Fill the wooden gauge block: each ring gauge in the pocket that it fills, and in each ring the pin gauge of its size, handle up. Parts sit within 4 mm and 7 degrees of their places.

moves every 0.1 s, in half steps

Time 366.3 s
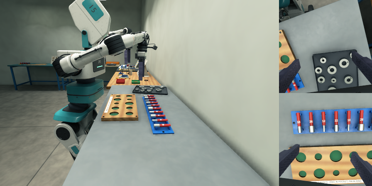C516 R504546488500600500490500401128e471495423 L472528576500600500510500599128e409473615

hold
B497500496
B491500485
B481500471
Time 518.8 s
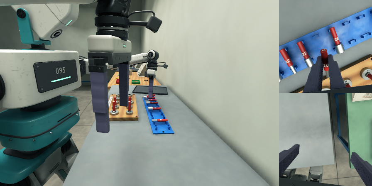C516 R487539327500600500482500402128e440491272 L518573466498598481481481404014e455523509

L462486503479522478500
L460490502478522476500
L460492502480522475500
L460492502480522475500
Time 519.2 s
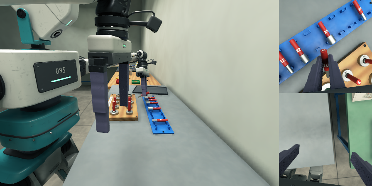C516 R487539327500600500482500402128e440491272 L509570466512593465461472412014e436523517

L458494503480522475500
L458496503480522475500
L458494503481522477500
L458494503481522477500e420504502
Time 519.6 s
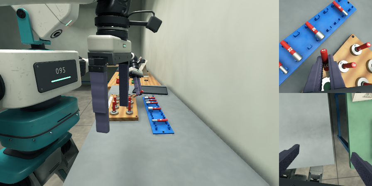C516 R487539327500600500482500402128e440491272 L500569467521584450442469425014e415521520

L458496503480522475500e423510496
L456496505480522475500e428510493
L455496503480522475500e437512491
L455494503480522475500e443518487
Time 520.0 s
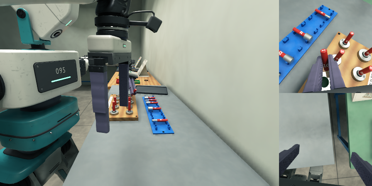C516 R487539327500600500482500402128e440491272 L492568468527572435427471438014e399523519

L455494503481522477500e453524487
L454494504481524477500
L454494504481524474500
L454494504481522474500
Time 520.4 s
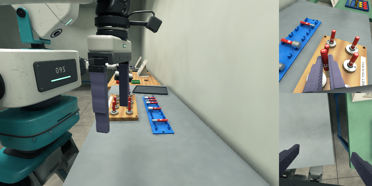C516 R487539327500600500482500402128e440491272 L480567469526554420412480457014e389529516

L454494504480522475500
L452494505480522475500
L452496505482522476500
L452500505484522477500
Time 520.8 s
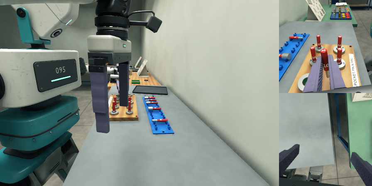C516 R487539327500600500482500402128e440491272 L470566470521536409404492474014e383534513

L452506505483520480500e491528491
L462518505489514485500e494528492
L475528503494508492500
L487522502
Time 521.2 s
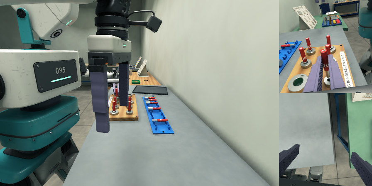C516 R487539327500600500482500402128e440491272 L463569471516528405401500483014e382540511

hold
hold
hold
L500502500
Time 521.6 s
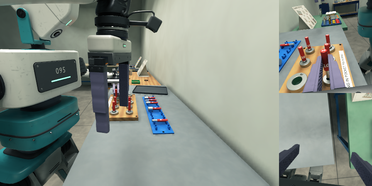C516 R487539327500600500482500402128e440491272 L462570471516528405401500484014e382540511

L500506500
L502508499
L502508499
L501510502
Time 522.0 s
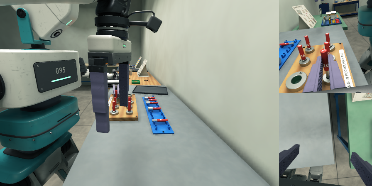C516 R487539327500600500482500402128e440491272 L463572471516528405401500484014e382540511

L501510502
L500510500
L500510500
L500510500
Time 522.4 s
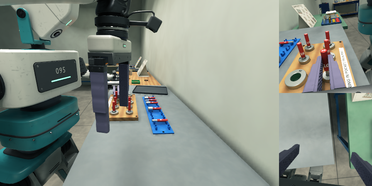C516 R487539327500600500482500402128e440491272 L463574471516528405401500484014e382540511

L500510500
L500510500
L500510500
L500510500
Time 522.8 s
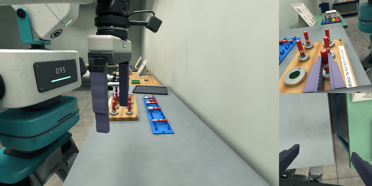C516 R487539327500600500482500402128e440491272 L463577471516528405401500484014e383541511

L500508500
L500506500
L500504500
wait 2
L500502500500500500517
hold
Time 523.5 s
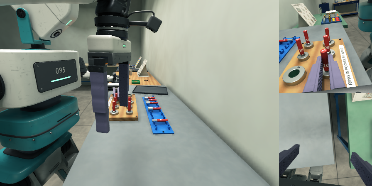C516 R487539327500600500482500402128e440491272 L463578471516527405401500484014e383541511

hold
hold
hold
hold
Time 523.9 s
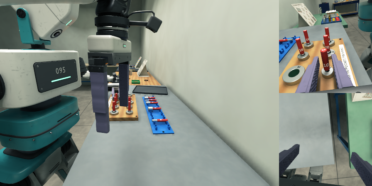C516 R487539327500600500482500402128e440491272 L463578471516527405401500483031e383541511

L500492500
L500474500
L500454500506500501500
L498440501518500504500
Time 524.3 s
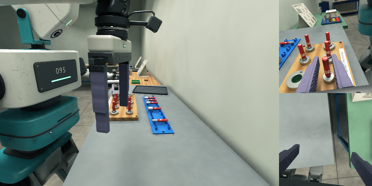C516 R487539327500600500482500402128e440491272 L463571471516531406401500483031e382539511

L507438500524496510500
L522448494522488516500e498472504
L539464489517480520500
L547480486515478521500
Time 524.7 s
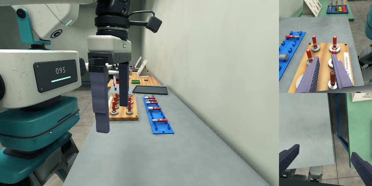C516 R487539327500600500482500402128e440491272 L469561469520548415404491473031e381532512

L548490485516478523500
L549498486516478523500
L548502488516476523500
L548504488518476521500
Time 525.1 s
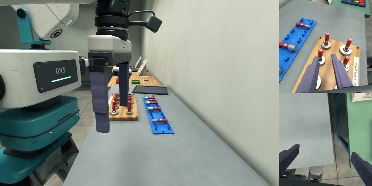C516 R487539327500600500482500402128e440491272 L479561466523563426413479455031e387525515

L548504488518478521500
L548504488516478523500
L548504488516476523500
L548504488519476523500
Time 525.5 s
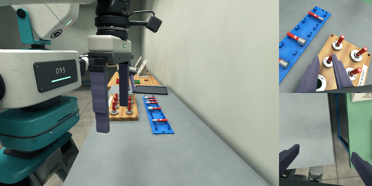C516 R487539327500600500482500402128e440491272 L490561464523576439426473438031e399519519

L547504486519478523500
L547504486518478521500
L545504487518476521500
L545504487516476523500
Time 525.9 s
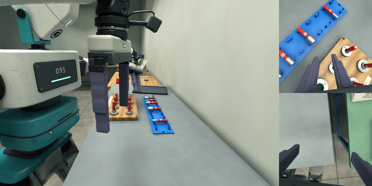C516 R487539327500600500482500402128e440491272 L500562461517587454443471423031e418519520

L545504487516478523500
L545506487518478521500
L545506487518476521500
L543506488519476523500
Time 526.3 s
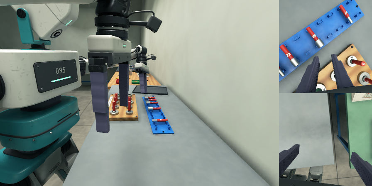C516 R487539327500600500482500402128e440491272 L509563458508595468462474411031e440523516

Re500500500 L542508487519478523500e594508459
L542512487518478521500
L541514488518478521500
L539520489519478523500
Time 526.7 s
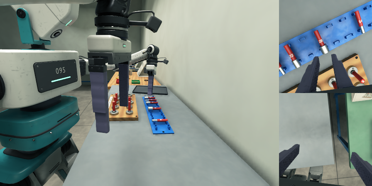C516 R487539327500600500482500402128e440491272 L518566455495598482482481403031e460525506

L536526489519478523500
L533530488518478521500e560490446
L527536490518480521500e551486448
Re500500500 L521542495519480519500e542488452
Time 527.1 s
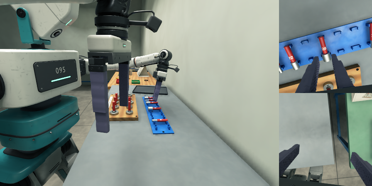C516 R487539327500600500482500402128e440491272 L525573453479598494500493400031e473523493

Re500502500 L515546497516482515500e531494460
Re500502500 L510544497509488509500e518496477
L504534499504496505500e507498490
Re500496500 L500518500e502498499
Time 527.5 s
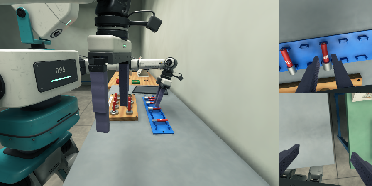C516 R487539327500600500482500402128e440491272 L527582452472596498508500400031e478522487

hold
hold
hold
L503518500
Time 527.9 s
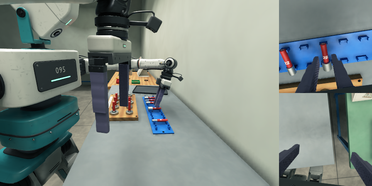C516 R487539327500600500482500402128e440491272 L527582452473596498508500400031e478522487

L503534500
L500536500
L500528500
L500516500
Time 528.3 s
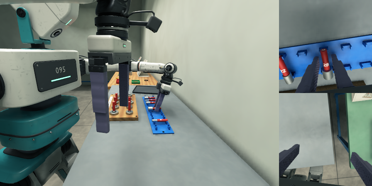C516 R487539327500600500482500402128e440491272 L527589452472596498508500400031e478525487

L500504500
hold
L500500500500498500477
L500500500
hold
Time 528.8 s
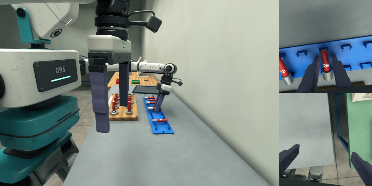C516 R487539327500600500482500402128e440491272 L527589452472596498508500400018e478525487

hold
hold
hold
L500488500500502497500
L500468500
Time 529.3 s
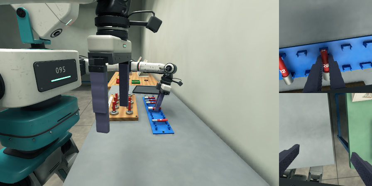C516 R487539327500600500482500402128e440491272 L527589452473596498508500400014e478525487

L498454501497504492500
L497452502491510484500
L494456505486514478500
L489462508484516475500
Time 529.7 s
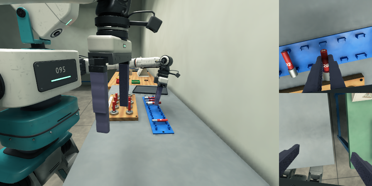C516 R487539327500600500482500402128e440491272 L526579453484599494501494400014e473522494

L484470509484518472500
L478474511484518472500
L475478513483518473500
L473482514483518473500
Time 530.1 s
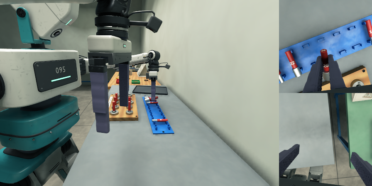C516 R487539327500600500482500402128e440491272 L522573455505598483485484402014e457522507

L473486514484518472500
L472486516484518472500
L470488517484518472500
L469492515484518472500
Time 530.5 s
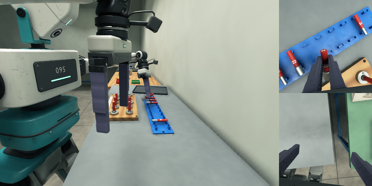C516 R487539327500600500482500402128e440491272 L516571459523593470467478408014e437522517

L469492515484518472500
L469494515484520472500e402502515
L469494515484520472500e403508509
L469494515484518472500
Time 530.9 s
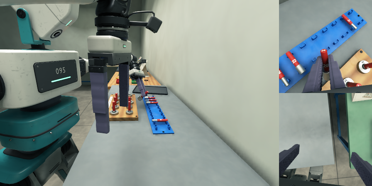C516 R487539327500600500482500402128e440491272 L509569462537581455450477417014e415522520

L469492515484518472500
L466494515484518472500
L467494516483518470500
L466492515483520470500
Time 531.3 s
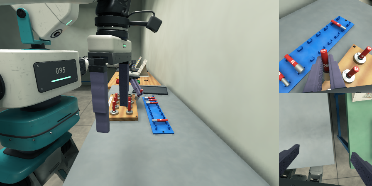C516 R487539327500600500482500402128e440491272 L502568465547566441435480427014e397525518

L465492516486520471500
L465494516486520471500e453552480
L465494516484520472500
L465496516484518472500
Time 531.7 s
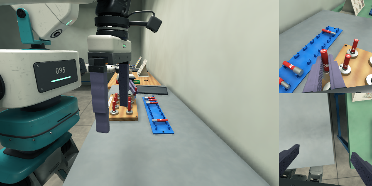C516 R487539327500600500482500402128e440491272 L494566469550547427421489439014e386536514

L463500517486518473500
L463504514488516474500
L469512512490514480500
L477522509493508487500
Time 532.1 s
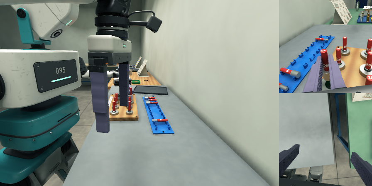C516 R487539327500600500482500402128e440491272 L487567472548530417414499450014e382544510

L487522507
L497512502500502500500
L500502500
L500500500500500500500
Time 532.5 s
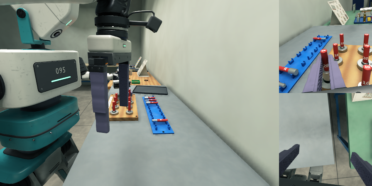C516 R487539327500600500482500402128e440491272 L485570473547528416413500451014e382546509

hold
hold
L500500500
L500504500
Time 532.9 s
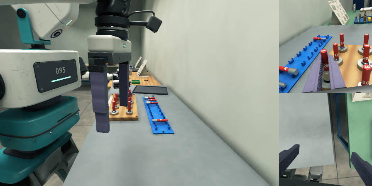C516 R487539327500600500482500402128e440491272 L485571473547527416413500451014e381546509

L500508500
L500510500
L500510500
L500508500
